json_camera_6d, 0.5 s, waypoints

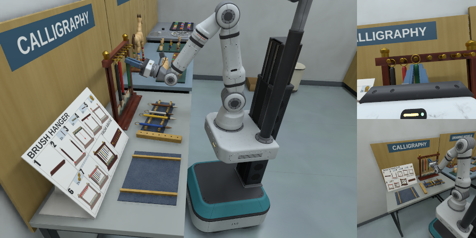R -243 -283 1073, -93 -34 -15, 7 -56 83, 12. Base. Camera 687, 2 -83 -56
{"arm": {"position": [-0.243, -0.283, 1.073], "rotation": [0.361, -0.757, -0.545, 0.074, -0.559, 0.826], "gripper": 0.012}, "base": [0.000, 0.000, 0.000]}

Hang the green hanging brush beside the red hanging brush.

{"arm": {"position": [-0.271, -0.278, 1.078], "rotation": [0.360, -0.757, -0.545, 0.074, -0.559, 0.826], "gripper": 0.000}, "base": [0.000, 0.000, 0.000]}
